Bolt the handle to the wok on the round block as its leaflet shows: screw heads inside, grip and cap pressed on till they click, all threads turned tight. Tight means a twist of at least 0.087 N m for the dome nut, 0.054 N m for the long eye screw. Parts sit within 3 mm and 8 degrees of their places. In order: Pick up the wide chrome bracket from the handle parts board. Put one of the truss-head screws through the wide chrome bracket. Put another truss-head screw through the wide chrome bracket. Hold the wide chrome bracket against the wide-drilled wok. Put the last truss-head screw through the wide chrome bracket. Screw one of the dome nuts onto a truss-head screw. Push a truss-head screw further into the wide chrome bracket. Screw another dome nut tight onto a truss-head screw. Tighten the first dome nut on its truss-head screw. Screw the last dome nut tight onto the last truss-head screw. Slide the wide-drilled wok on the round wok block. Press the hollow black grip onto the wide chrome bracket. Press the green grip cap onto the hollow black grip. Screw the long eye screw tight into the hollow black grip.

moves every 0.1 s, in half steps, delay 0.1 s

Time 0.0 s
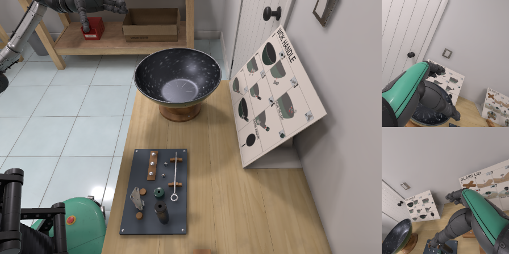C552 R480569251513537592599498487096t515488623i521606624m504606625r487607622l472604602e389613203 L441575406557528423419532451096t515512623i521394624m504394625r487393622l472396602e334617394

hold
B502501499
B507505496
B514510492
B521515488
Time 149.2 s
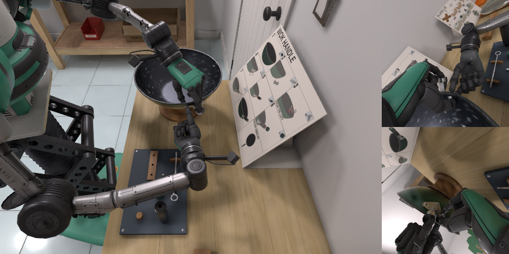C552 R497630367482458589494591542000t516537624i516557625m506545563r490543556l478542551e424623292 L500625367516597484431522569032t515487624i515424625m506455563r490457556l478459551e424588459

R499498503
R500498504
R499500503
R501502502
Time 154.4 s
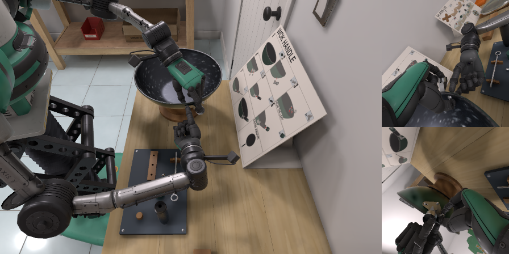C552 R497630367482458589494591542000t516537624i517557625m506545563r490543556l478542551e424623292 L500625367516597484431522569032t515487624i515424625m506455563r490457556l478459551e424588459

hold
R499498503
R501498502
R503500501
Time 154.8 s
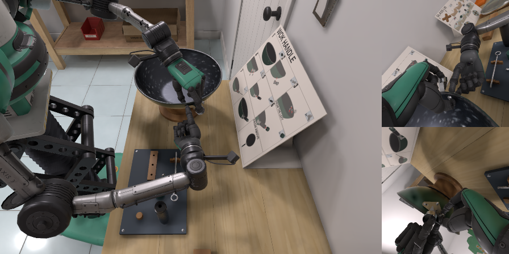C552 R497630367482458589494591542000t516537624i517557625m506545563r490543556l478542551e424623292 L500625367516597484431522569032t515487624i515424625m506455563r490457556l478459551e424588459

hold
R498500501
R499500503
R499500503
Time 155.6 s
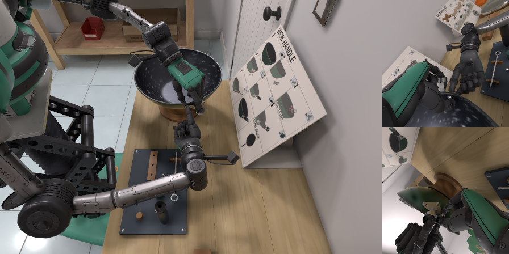C552 R497630367482458589494591542000t516537624i516557625m506545563r490543556l478542551e424623292 L500625367516597484431522569032t515487624i515424625m506455563r490457556l478459551e424588459

R498500501
R499500503
R499500503
hold
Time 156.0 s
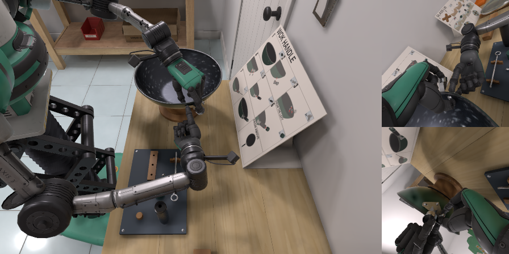C552 R497630367482458589494591542000t516536624i516556625m506545563r490543556l478542551e424623292 L500625367516597484431522569032t515487624i515424625m506455563r490457556l478459551e424588459

R501502502
hold
hold
R498500501
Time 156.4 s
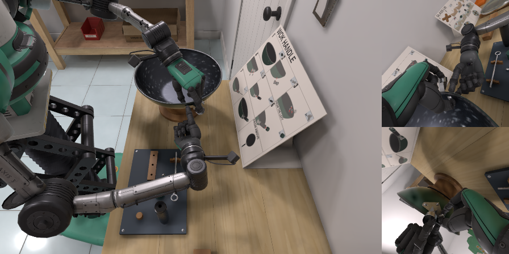C552 R497630368482458589494591542000t516536624i516556625m506545563r490543556l478542551e425623292 L500625367516597484431522569032t515487624i515424625m506455563r490457556l478459551e424588459

R497500504
hold
R499502503
R498504501
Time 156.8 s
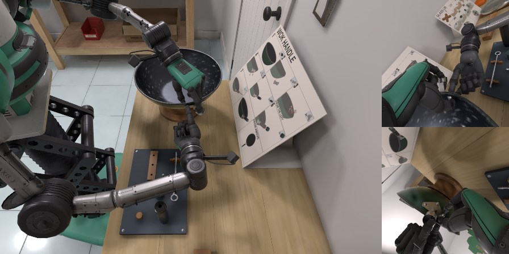C552 R497630368482458589494591542000t516536624i516556625m506545563r490543556l478542551e424623292 L500625367516598484431522569032t515487624i515424625m506455563r490457556l478459551e424588459

hold
R498502501
R499500503
R497500504
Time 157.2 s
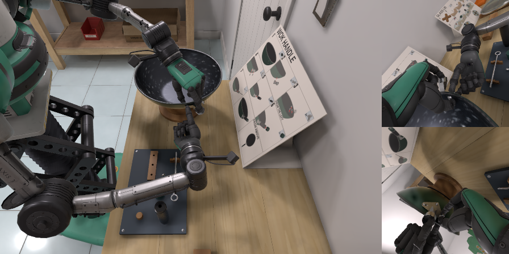C552 R497631368482458589494590542000t516536624i516556625m506545563r490543556l478542551e424623292 L500625367516597484431522569032t515487624i515424625m506455563r490457556l478459551e424588459

hold
R499502503
R496504502
R496502502
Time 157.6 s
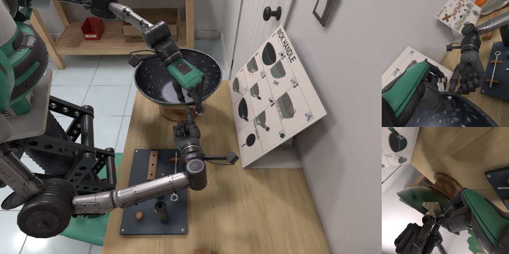C552 R497631368482458589494591542000t517536624i516556625m506545563r490543556l478542551e424623292 L500625367516598484431522569032t515487624i515424625m506455563r490457556l478459551e424588459

hold
R498500501
R497500504
hold
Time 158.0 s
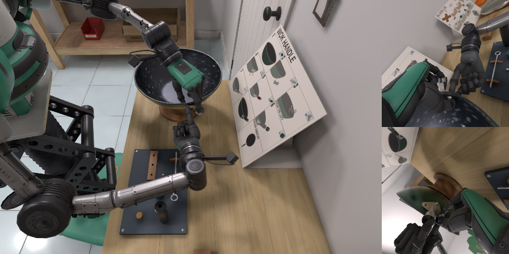C552 R497631368482458589494591542000t517536624i516556625m506545563r490543556l478542551e424623292 L500625367516598484431522569032t515487624i515424625m506455563r490457556l478459551e424588459

R496502502
R496502500
hold
R498500501
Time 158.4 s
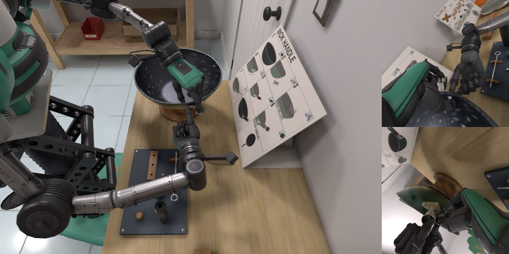C552 R496631367482458589494591542000t517536624i516556625m506545563r490543556l478542551e424623292 L500625367516598484431522569032t515487624i515424625m506455563r490457556l478459551e424588459

hold
R497500504
hold
R496502500
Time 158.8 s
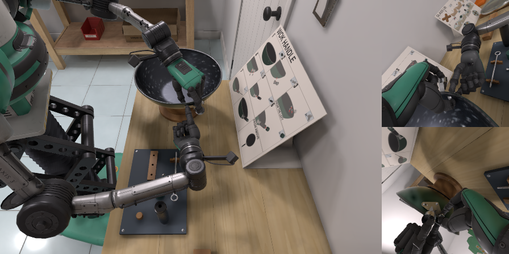C552 R496631368482458589494591542000t517536624i516556625m506545563r490543556l478542551e424623292 L500625367516598484431522569032t515487624i515424625m506455563r490457556l478459551e424588459

R496500500
Rt499511496i501491497
R498498501
R499498503
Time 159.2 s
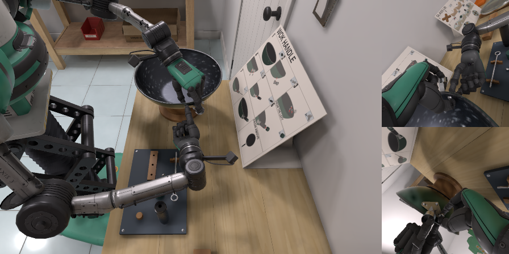C552 R496631367482458589494591542000t517536624i516556625m506545563r490543556l478542551e424623291 L500625367516598484431522569032t515487624i515424625m506455563r490457556l478459551e424588459

hold
R494500501
R495500498
R500498500
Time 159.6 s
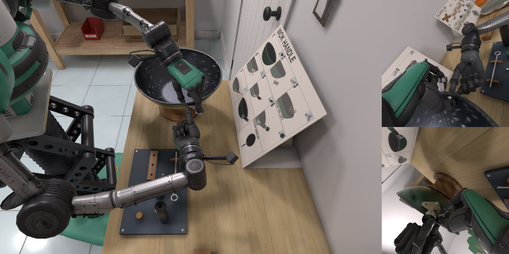C552 R496630367482458589494591542000t517537624i516557625m506545563r490543556l478542551e423623291 L500625367516598484431522569032t515487624i515425625m506455563r490457556l478459551e424588459

hold
R499498503
R497498504
hold
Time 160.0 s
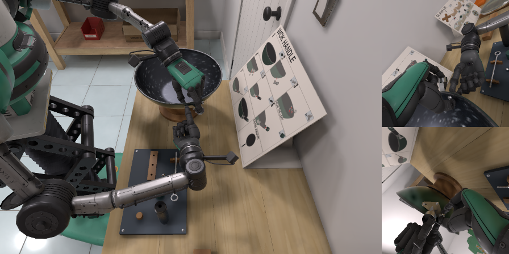C552 R496630367482458589494591542000t516537624i516557625m506545563r490543556l478542551e424623291 L500625367516598484431522569032t515487624i515425625m506455563r490457556l478459551e424588459

R496498500
R499498498
R500498500
hold
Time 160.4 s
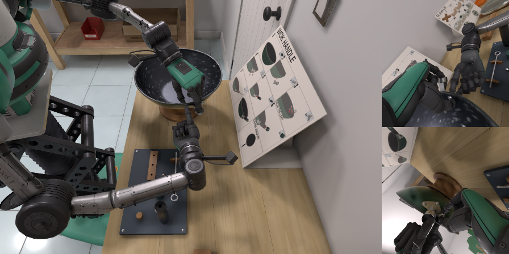C552 R496630367482458589494591542000t516537624i516557625m506545563r490543556l478542551e424623291 L500625367516598484431522569032t515487624i515425625m506455563r490457556l478459551e424588459

R499498503t499509497i502489496
R499496503
R496496502
R497496499
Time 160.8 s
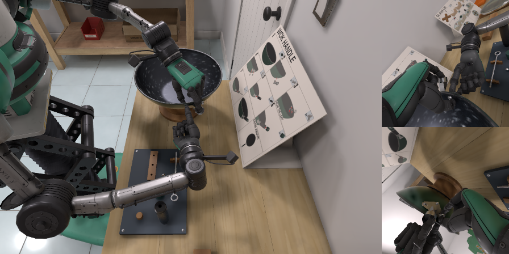C552 R496630367482458589494591542000t516537624i516557625m506545563r490543556l478542551e424623291 L500625367516598484431522569032t515487624i515425625m506455563r490457556l478459551e424588459

R499498498
R502498499
R501498502
hold
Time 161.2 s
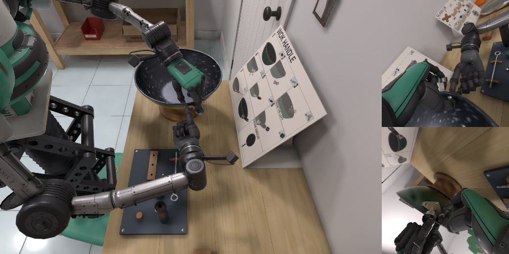C552 R496630367482458589494591542000t516537624i516557625m506545563r490543556l478542551e424623291 L500625367516597484431522569032t515487624i515425625m506455563r490457556l478459551e424588459

hold
hold
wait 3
Rt501512496i502488496
Rt500502499i500498499m500500502r500500501l500500501
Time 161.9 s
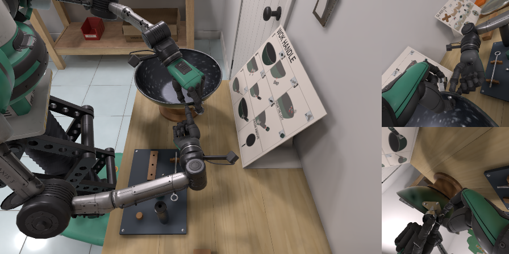C552 R496630367482458589494591542000t516537624i516557625m506545563r490543556l478542551e424623291 L500625367516598484431522569032t515487624i515425625m506455563r490457556l478459551e424588459

Rt500495500i500505500r500499502l500499502
Rt498495500i502504500m500500503r500499503
Rt494497500i506502500l501499502
Rt491502500i509498500m500500502r500500502l501500502
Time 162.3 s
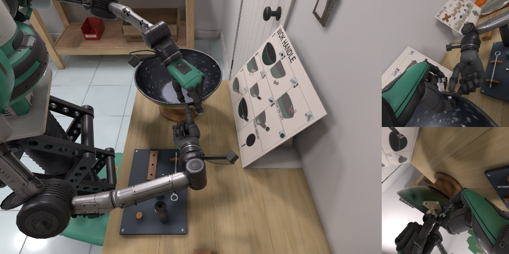C552 R496630368482458589494591542005t515533624i517561625m507545565r490542559l478541553e424623291 L500625367516597484431522569032t515487624i515425625m506455563r490457556l478459551e424588459

Rt490505500i508496500m500500502
Rt495506500i504494500r500500502
Rt502508499i499492498m500500502l500500501
Rt508511498i495488497
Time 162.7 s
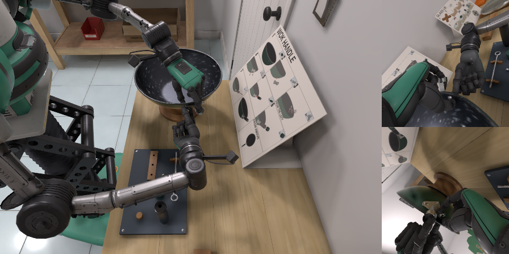C552 R496630367482458589494591542000t505538624i526556626m506545567r490542561l479541555e424623291 L500625367516597484431522569032t515487624i515425625m506455563r490457556l478459551e424588459

Rt510511498i495488496 Lt501480497
Rt510506499i497492498
Rt510507499i497492497r500500501
Rt510508497l501500501
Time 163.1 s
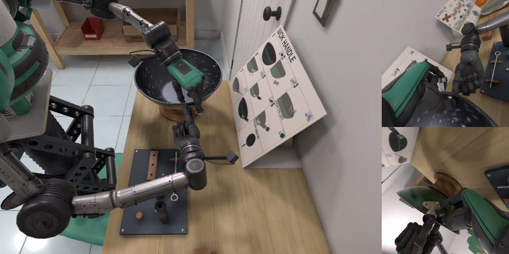C552 R496630367482458589494591542000t510540624i523555626m506545568r490542562l478541555e424623291 L500625367516597484431522569032t515487624i515425625m506455563r490457556l478459551e424588459

Ri497490496
Rt509510496i497489495m500500501
Rt508511496
Ri497488495
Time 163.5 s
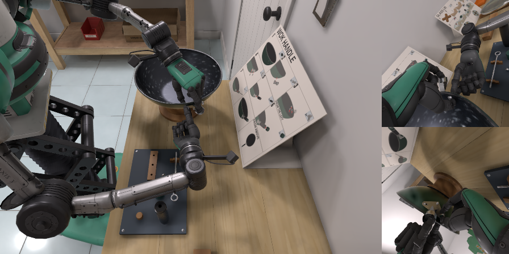C552 R496630367482458589494591542000t513538624i519557626m506545569r490542562l479540556e424623291 L500625367516597484431522569032t515487624i515425625m506455563r490457556l478459551e424588459

Rt507512495
hold
Rt502498500i500502500
Rt501495500i499505500
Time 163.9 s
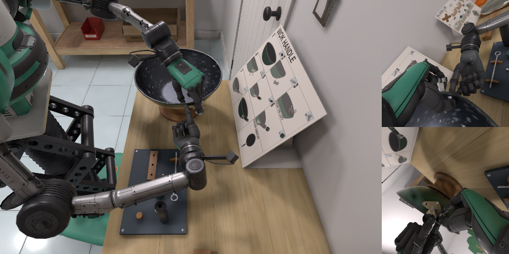C552 R496630367482458589494591542000t516537624i516557626m506545569r490542562l479540556e424623291 L500625367516597484431522569032t515487624i515425625m506455563r490457556l478459551e424588459

Ri500504500
Rt496497500i504502500
Rt491501500i508499500
Rt489504500i510496500 Lt500479497
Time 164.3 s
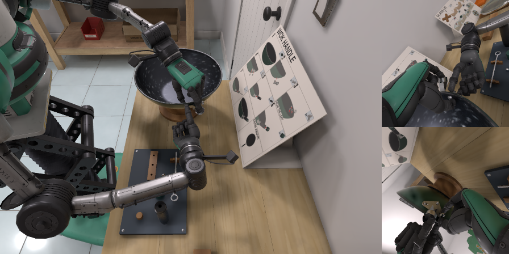C552 R496630367482458589494591542005t513533624i520561626m506545569r490542562l479540556e424623291 L500625367516597484431522569032t515487624i515425625m506455563r490457556l478459551e424588459

Rt492506499i507495499 Lt500480497
Rt499508499i501493499
Rt506510498i496490497
Rt510512498i495488497
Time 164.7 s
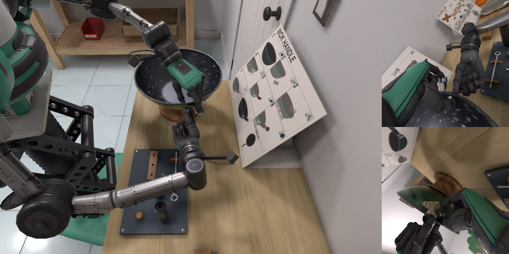C552 R496630368482458589494591542000t506539623i525555625m506545569r490542562l479540556e424623291 L500625367516597484431522569032t515487624i515424625m506455563r490457556l478459551e424588459

Rt510507499i496492497
hold
Rt509507498
Rt509508497i497490496
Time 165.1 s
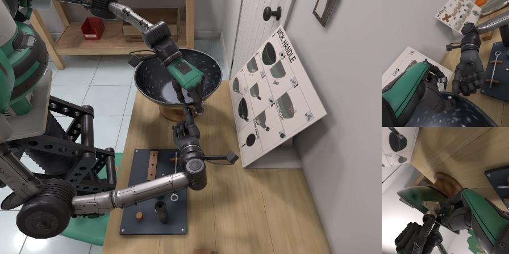C552 R496630367482458589494591542000t510540624i522556626m506545569r490542562l479540556e424623291 L500625367516597484431522569032t515487624i515425625m506455563r490457556l478459551e424588459

Rt509509496
Rt509510496
Ri498488495
hold
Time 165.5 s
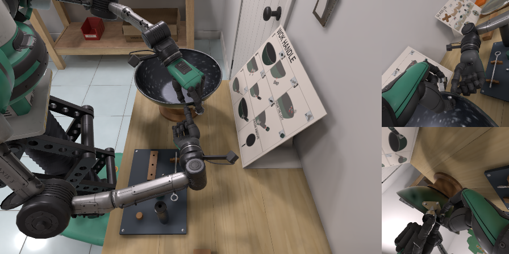C552 R496630367482458589494591542000t513538624i520557626m506545569r490542562l479540556e424623291 L500625367516597484431522568032t515487624i515424625m506455563r490457556l478459551e424588459

Rt507513495
Rt503499500i499501500
Rt502496500i499504500
Rt502495500i499504500
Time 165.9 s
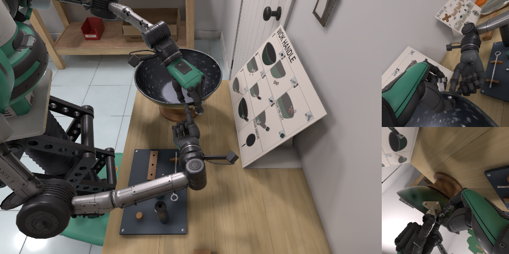C552 R496630367482458589494591542000t516536624i516558626m506545569r490542562l479540556e424623291 L500625367516597484431522568032t515487624i515425625m506455563r490457556l478459551e424588459

Rt498497499i502503499
Rt493499500i506500500
Rt489503500i509497500
Rt490505500i509495500
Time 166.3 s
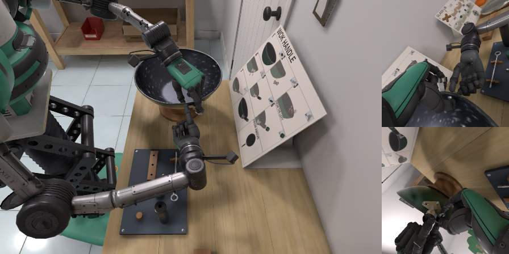C552 R496630368482458589494591542004t510533624i522560626m506545569r490542562l479540556e424623291 L500625367516597484431522568032t515487624i515425625m506455563r490457556l478459551e424588459

Rt496507499i504494499
Rt504509499i498491498
Rt509512498i495488497
Rt511508499i495491498
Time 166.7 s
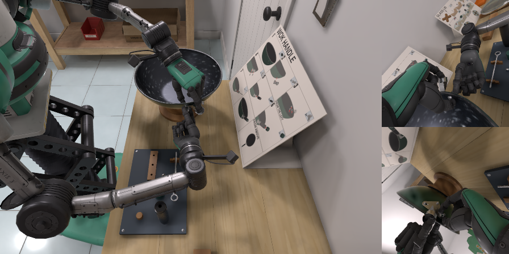C552 R496630368482458589494591542000t508541623i525554625m506545569r490542562l479540556e424623291 L500625367516597484431522568032t515487624i515425625m506455563r490457556l478459551e424588459

hold
Rt509507498
Rt509508497i497491496
Ri497490495
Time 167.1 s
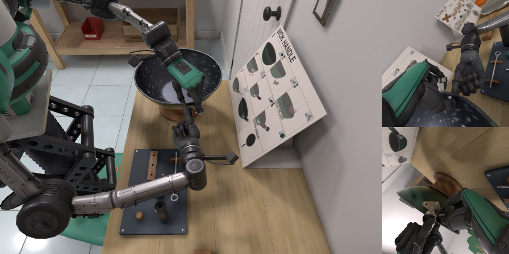C552 R496630367482458589494591542000t510540624i522556626m506545569r490542562l479540556e424623291 L500625367516598484431522568032t515487624i515425625m506455563r490457556l478459551e424588459

Rt509510496i497489495
Ri498488495
Rt507512495
hold
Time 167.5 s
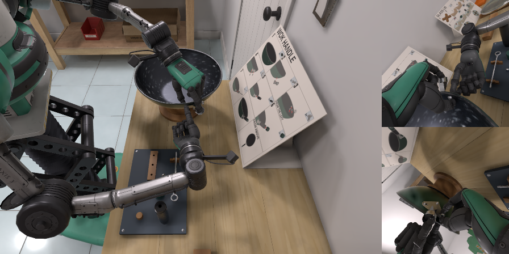C552 R496630367482458589494591542000t514537624i518557626m506545569r490542562l479540556e424623291 L500625367516597484431522568032t515487624i515425625m506455563r490457556l478459551e424588459

Rt502500500i498500500
Rt502497500i498502500 Lt499480497
Rt502495500i498505500
Rt500496499i500503499
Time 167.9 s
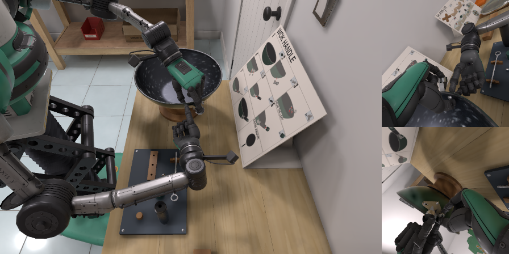C552 R496630367482458589494591542002t516535624i516559626m506545569r490542562l479540556e424623291 L500625367516598484431522568032t515487624i515425625m506455563r490457556l478459551e424588459

Rt495498500i504502500
Rt491502500i509499500
Rt490505500i510496500
Rt494506500i507494500
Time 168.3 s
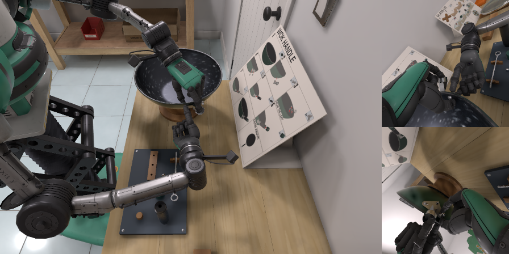C552 R496630367482458589494591542004t510533624i522561626m506545569r490542562l479540556e424623291 L500625367516597484431522568032t515487624i515425625m506455563r490457556l478459551e424588459

Rt500508499i500492499
Rt507511498i496489497
Rt509512498i494488496
Rt510506499i496492497
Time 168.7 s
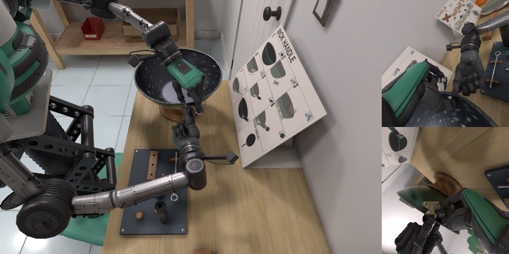C552 R496630368482458589494591542000t508542623i524554625m506545569r490542562l479540556e424623291 L500625367516597484431522568032t515487624i515425625m506455563r490457556l478459551e424588459

hold
Rt509507497i497491496
Rt509509497
Rt509510496i497489495
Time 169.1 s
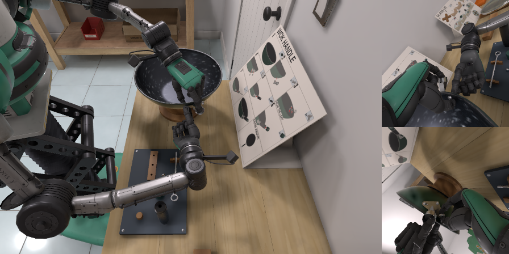C552 R496630367482458589494591542000t511539624i521556626m506545569r490542562l479540556e424623291 L500625367516597484431522568032t515487624i515424625m506455563r490457556l478459551e424588459

Ri497488495
Rt508511495
Rt507512495
hold
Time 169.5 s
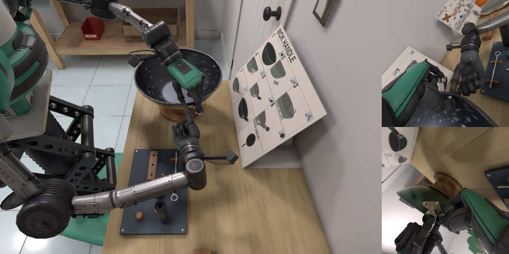C552 R496630368482458589494591542000t515537624i517557626m506545569r490542562l479540556e424623291 L500625367516597484431522568032t515487624i515424625m506455563r490457556l478459551e424588459

Rt501499500i499501500
Rt501496500i499504500
Rt500495500i499504500
Rt497497500i503503500
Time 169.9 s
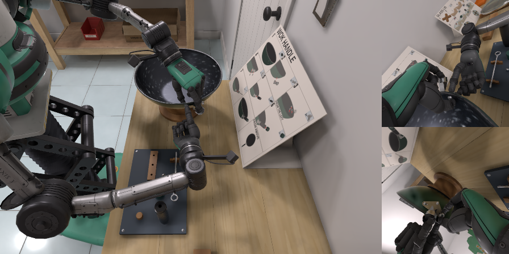C552 R496630367482458589494591542004t516534624i516560626m506545569r490542562l479540556e424623291 L500625367516598484431522568032t515487624i515424625m506455563r490457556l478459551e424588459

Rt492500500i507500500
Rt490504500i510497500
Rt491505500i508495500
Rt498507499i503494499
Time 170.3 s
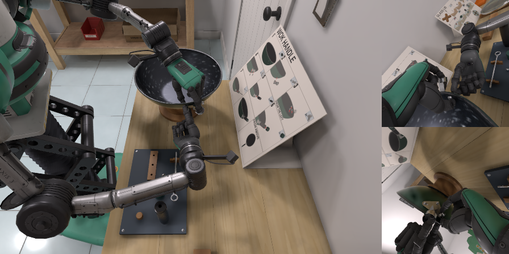C552 R496630367482458589494591542001t506536624i525558626m506545569r490542562l479540556e424623291 L500625367516597484431522568032t515487624i515424625m506455563r490457556l478459551e424588459

Rt505510499i497490498
Rt510512497i495488496
Rt510507499i495491497
hold
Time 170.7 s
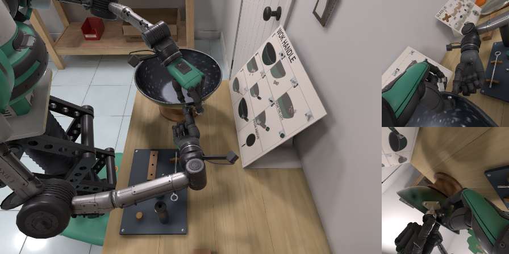C552 R496630367482458589494591542000t509541624i524554626m506545569r490542562l479540556e424623291 L500625367516597484431522568032t515487624i515425625m506455563r490457556l478459551e424588459

Rt509507498
Rt509508497
Rt509509496i498490496
Rt508510496i497489495
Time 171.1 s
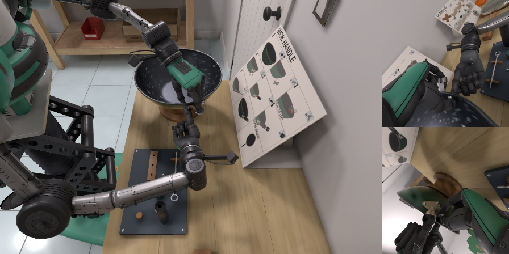C552 R496630367482458589494591542000t512539624i522556626m506545569r490542562l479540556e424623291 L500625367516597484431522568032t515487624i515424625m506455563r490457556l478459551e424588459

Rt508511496i497488495
hold
Rt507513495
Rt502499500i498500500
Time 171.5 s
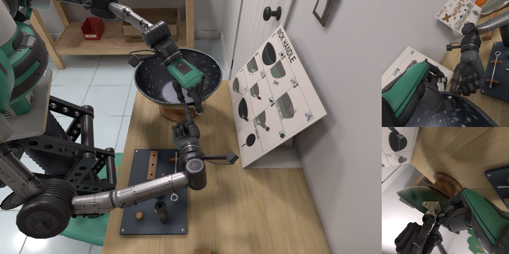C552 R496630367482458589494591542000t514537624i517557626m506545569r490542562l479540556e424623291 L500625367516598484431522568032t515487624i515424625m506455563r490457556l478459551e424588459

Rt502497500i498503500
Rt502495500i498504500
Rt499497499i501503499
Rt494499500i505501500
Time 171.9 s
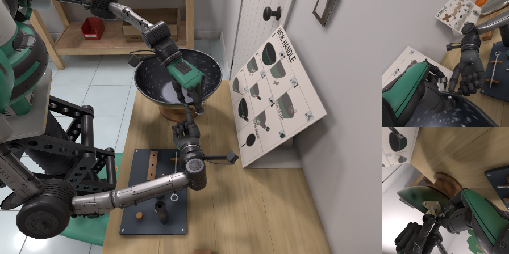C552 R496630367482458589494591542005t516533624i516560626m507545570r490542562l479540556e424623291 L500625367516597484431522568032t515487624i515424625m506455563r490457556l478459551e424588459

Rt490502500i509498500
Rt490505500i510496500
Rt495506499i506494499
Rt502509499i499492498
